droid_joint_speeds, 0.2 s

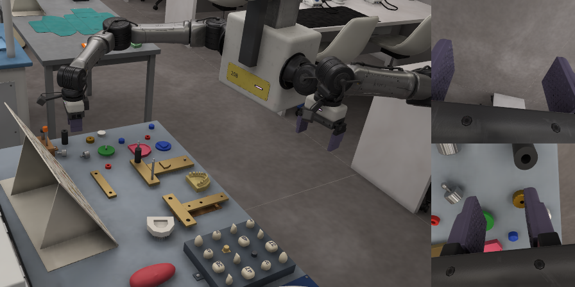R joints 86 38 -96 75 -89 82 -124, 623 -271 90, -3 1 -100, -32 -95 0, 42. L joints 19 109 -1 118 114 -97 26, 333 474 346, 0 0 -100, 0 -100 0, 94. Torso joints 343. Base. Camera 1318 1039 948, -63 -58 -52, -73 67 13

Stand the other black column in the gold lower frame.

[-0.07, 0.01, 0.01, -0.36, -0.05, -0.10, -0.01, 0.56, 0.01, 0.00, -0.01, 0.00, 0.00, 0.00, 0.00, 0.00, 0.001, 0.000, 0.000, 0.00]
